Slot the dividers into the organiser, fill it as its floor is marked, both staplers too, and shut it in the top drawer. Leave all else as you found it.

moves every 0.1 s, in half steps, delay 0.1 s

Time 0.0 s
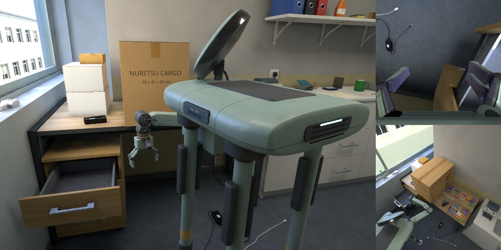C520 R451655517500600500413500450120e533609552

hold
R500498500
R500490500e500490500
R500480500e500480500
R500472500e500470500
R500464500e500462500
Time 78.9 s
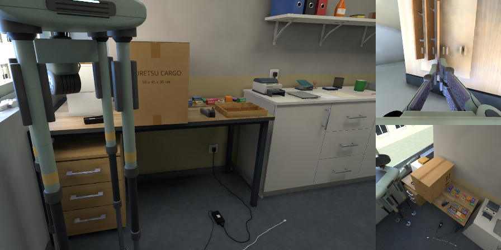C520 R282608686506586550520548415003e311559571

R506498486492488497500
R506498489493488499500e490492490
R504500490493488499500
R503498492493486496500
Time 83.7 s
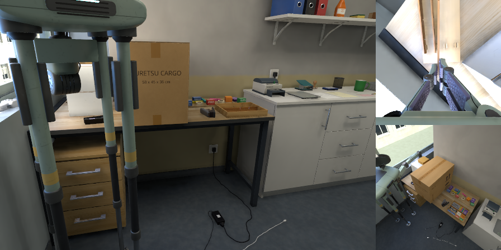C520 R290587672502597522584511448003e312546573

R482428516517542520500e487464487
R483426514517540520500e484468482
R483414511521540518500e476472473
R484404507525540514500
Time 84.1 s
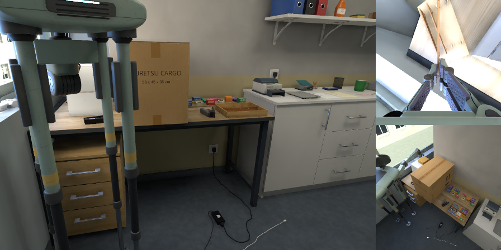C520 R286570675496594535561530427003e310539570

R486398503528542511500
R487392501530542513500
R493392499531544514500
R501394496533542513500e475478463
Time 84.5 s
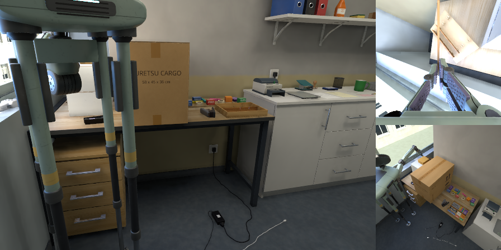C520 R283547676501584554532551420003e304533563

R514398489537530511500e460494452
R531400480542520511500e448518436
R551408472547510510500
R564416468547504507500
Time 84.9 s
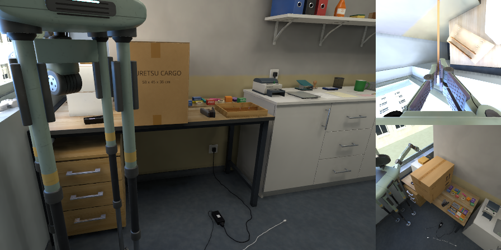C520 R290522671506562578509578438003e293534548

R579422472544502504500
R589430482537500503500e482518467
R600438496524500501500
R603446507511502500500
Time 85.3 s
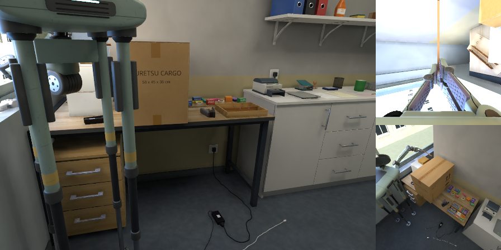C520 R306508667504540591506591460003e288539541

R606452516506502500500e525458537
R607452517504500501500e531452540
R603454516504500501500e534456540
R598458516506500500500e534460537
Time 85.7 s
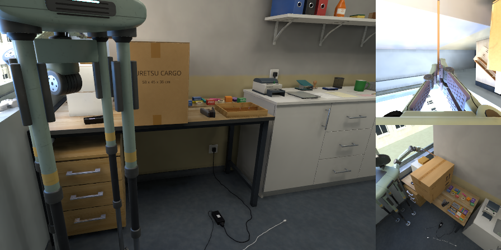C520 R329497670505536593505593464003e293531547

R574468511
R554476509503500500500
R527488504
hold
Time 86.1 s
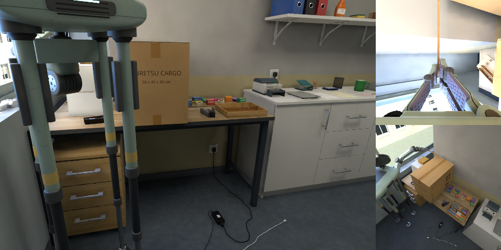C520 R344491672505534594505594466003e299524554

hold
hold
B496498500
B489495500
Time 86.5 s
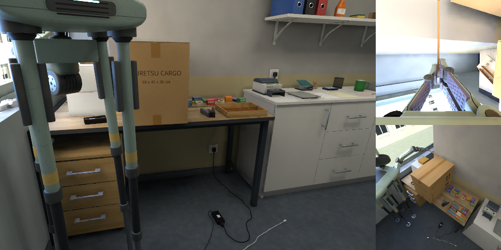C520 R344491672505534594505594466003e300524555

B480491499
B472487499
B464483498
B457481498
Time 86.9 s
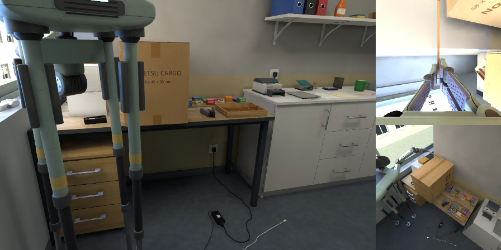C520 R354491667505534594505594466003e307524551

B452478498
B446475498
B442473498
B440473498
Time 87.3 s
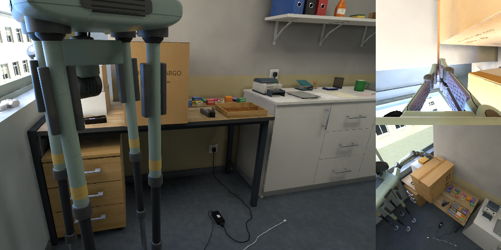C520 R380491654506534594505594466003e334524537

B439472498
B438472498
B439472497
B440473497
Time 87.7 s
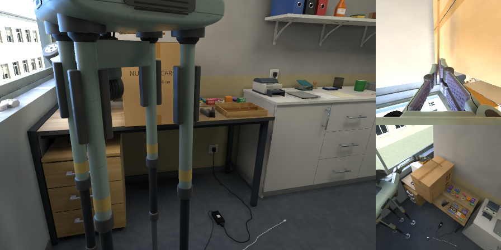C520 R404491641506534594505594466003e354524526

R500500500 B443474498
B447475498
B451477498
B458481499
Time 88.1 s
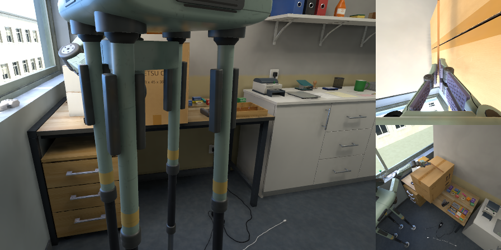C520 R429490628507533594504594466003e380524513

B463483499
B471487499
B479490499
B488494499
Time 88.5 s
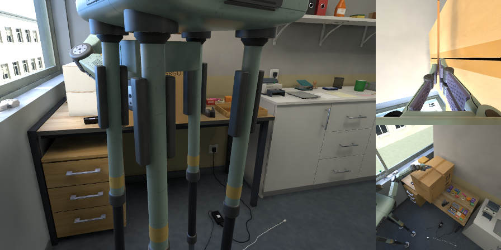C520 R444491620507534594504594466003e395524504

hold
B499498500
B498495500
B496490500
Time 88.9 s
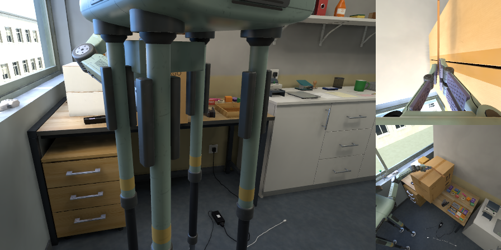C520 R446491619507534594504594466003e399524503

B495486499
B494483499
B492480499
B491476499
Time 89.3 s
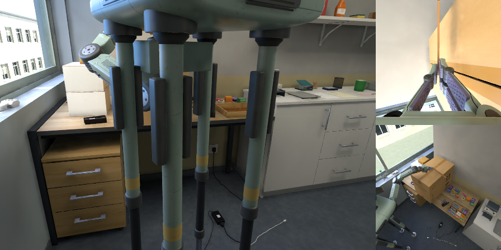C520 R453491621507534594504594466003e405524504

B490473499
B490470498
B489467498
B487465498
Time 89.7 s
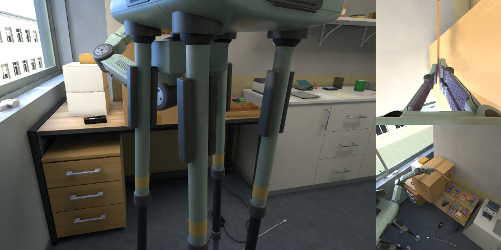C520 R467491625508534594504594466003e417524508

B487464498
B486462498
B486459498
B485457498
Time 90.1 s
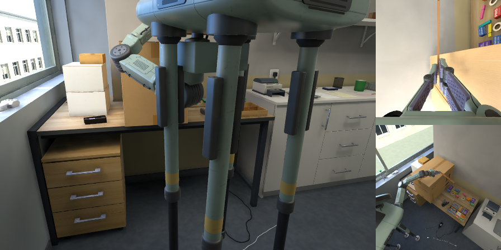C520 R485491629509534594504594466003e434524513

B485457498
B484456498
B484456498
B484456498
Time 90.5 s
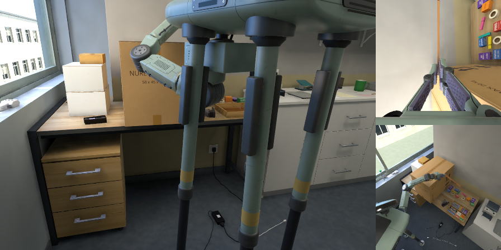C520 R506491635509534594503594466003e454524518

B485456498
B485457497
B485458497
B486460498
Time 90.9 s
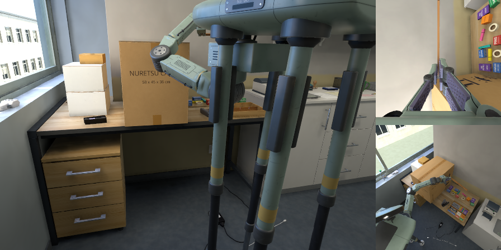C520 R528491640510534594503594466003e475524524

B486461498
B486462498
B487464498
B488466499
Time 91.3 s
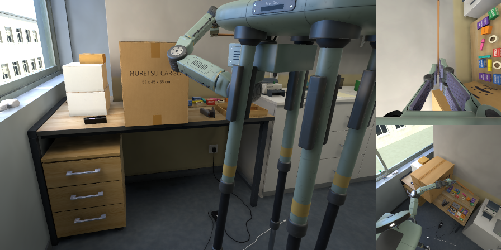C520 R547491645510534594503594466003e493524529

B490470499
B491473498
B491476498
B492479499
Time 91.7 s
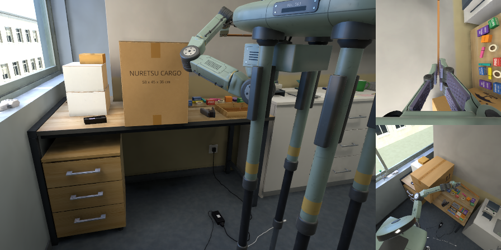C520 R561491648511534594503594466003e508524533

B494482500
B495486500
B496489499
B498493499
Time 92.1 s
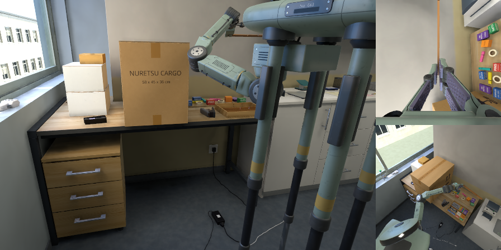C520 R569491650511534593503594466003e516524535

hold
B501497500
B503493500
B506487499
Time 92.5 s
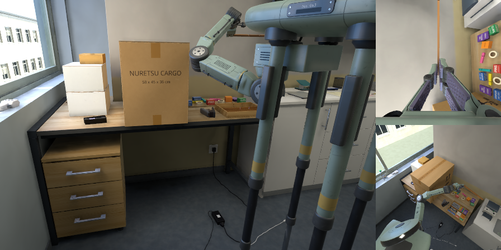C520 R570491651511534594503594466003e519524536

B509480499
B512475499
B514470499
B516466499
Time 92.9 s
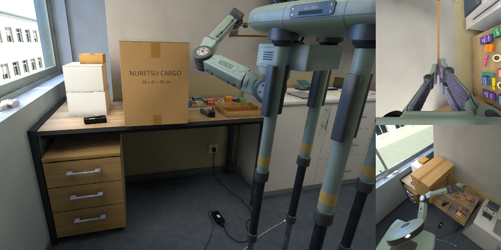C520 R577491659511534594503594466003e523524543

B517463498
B519461498
B519459498
B519459499
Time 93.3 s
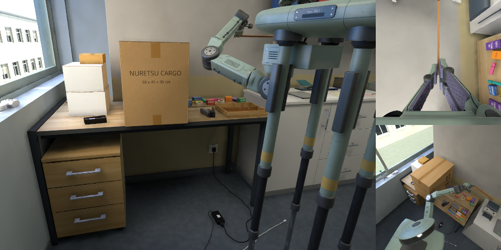C520 R588491675512534593503594466003e533524559

B519460498
B519461498
B518462498
B516466499
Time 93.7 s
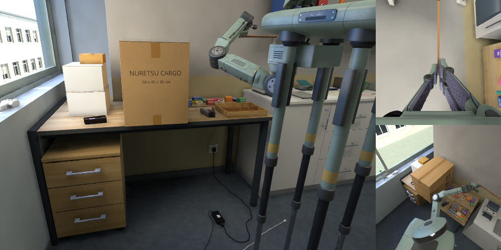C520 R599491692512534593502594466003e545524576

B514470499
B512474499
B509480499
B507485499
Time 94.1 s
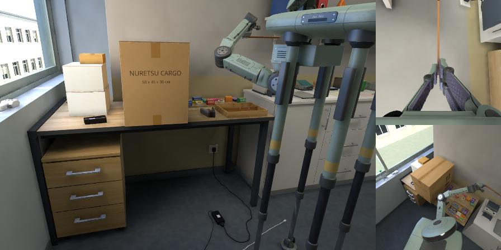C520 R608491703513534593502594466003e553524589

B504492500
hold
hold
hold
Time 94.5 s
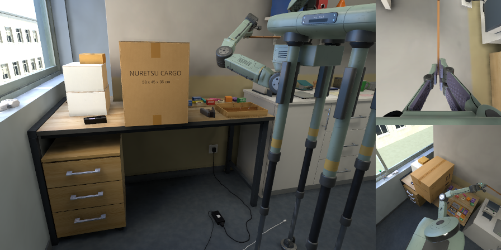C520 R610491706513534593502594466003e556524593

hold
hold
hold
R484520490493498499500
R469542480486496497500
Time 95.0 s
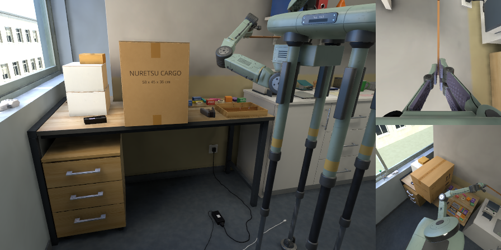C520 R610491706513534593502594466003e556524592

R452564469479496496500
R439580462470494496500e469522469
R434592456466494494500e468520465
R432594455465494493500e469522463
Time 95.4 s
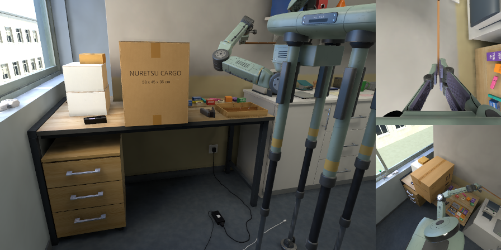C520 R600504700510547588506588452003e550528587

R432594455466494494500e472524466
R431592456465492496500e477524472
R432592455465492496500e479524470
R434592456466494494500e480528472
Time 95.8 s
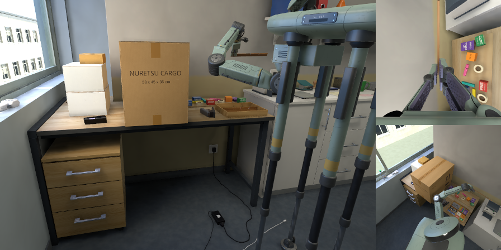C520 R585524690509567573513572432003e543534579

R429594455466492494500e482528473
R431596453465492496500e483526472
R439594456466494494500e487524479
R443596460466494494500e492524486
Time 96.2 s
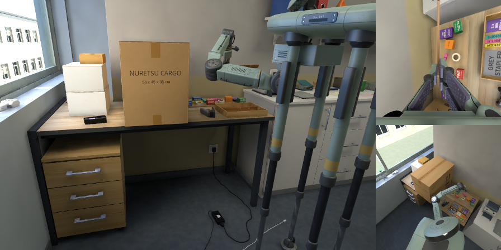C520 R570545680508583555519553417003e539540573

R453596465466494494500e496526493
R463594469467498496500e500526503
R472592475470500496500e501526504
R477594477470500493500e504528510
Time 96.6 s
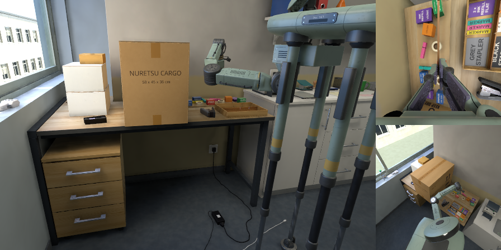C520 R559566672511594533524529407003e538547571

R479594479470498493500e507530516
R483590480472500494500e508528517
R486574483477500497500e507520513
R492548489486500497500
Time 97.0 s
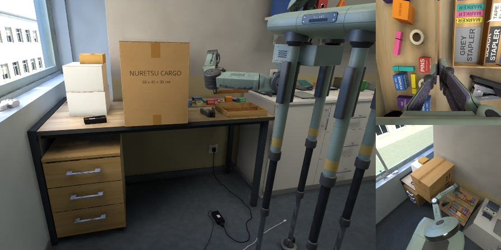C520 R555587667516598511525507403003e539553574

R496522493493500499500
hold
hold
hold
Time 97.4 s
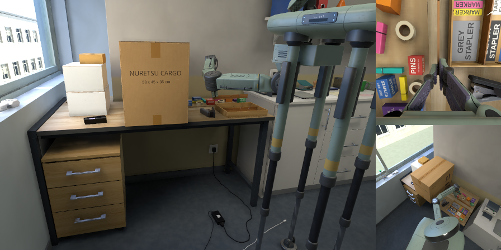C520 R554593665517598504525500403003e540555575

hold
R499522501
R499544501
R500550500500498500500
R499538499
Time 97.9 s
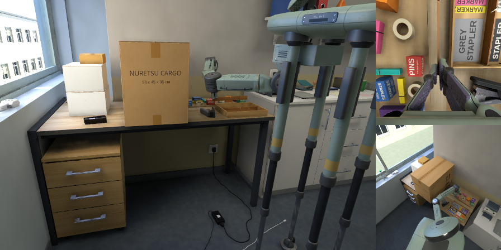C520 R553598665517598504525500403003e540558575

R500530500
R500524500
R500524500
R500522500
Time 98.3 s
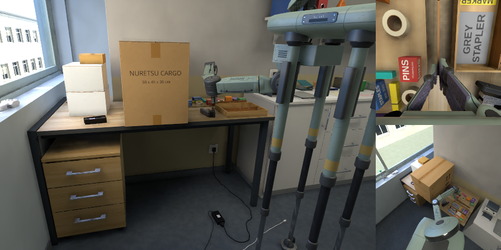C520 R553605665517598505526500403003e540562574

R500518500
R500512500500500500514e499498499
hold
hold
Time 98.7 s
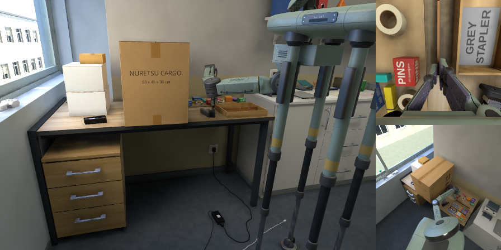C520 R553609665517598505526500403003e540563573

hold
hold
hold
hold
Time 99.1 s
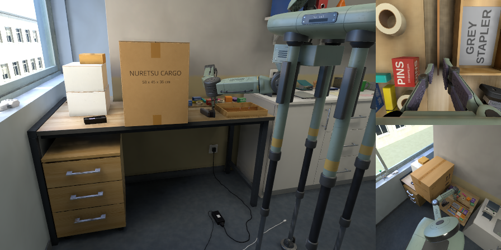C520 R553609665517598504526500403020e540563573

hold
R500476500
R500452500
R507438501
R517440503499500501500
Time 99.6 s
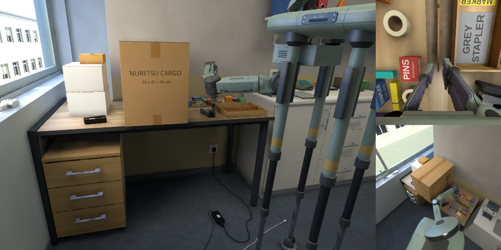C520 R553603665517598505526500403020e540561574

R540452511499500507500e507468521
R566468518497500514500e516468535
R583482521494500517500e524470547
R586490521494500517500
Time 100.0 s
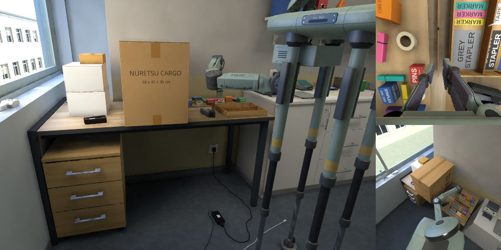C520 R564593668510599503526500403020e542554579

R581500521497500514500
R566508518499500510500
R551516514499500504500
R538518510499500501500
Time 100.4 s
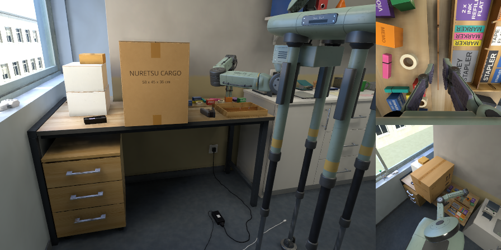C520 R581594672500600501526500403020e548551589

R520512506
R507504501
hold
hold
R499524499e496508493
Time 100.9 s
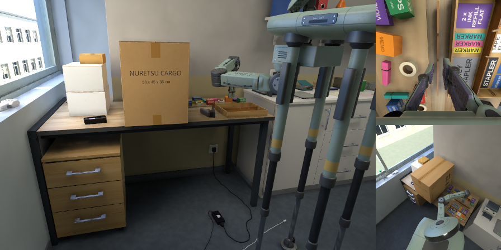C520 R584596673500600500526500403020e550552592

R497546500500502500500e497520494
R499552501e499524496
R500550500e499522496
R500544500
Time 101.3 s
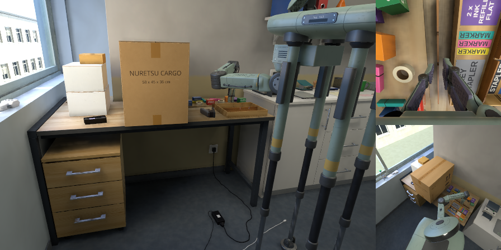C520 R584605673500600500525500403020e550556591

R500536500
R500522500
hold
R500500500
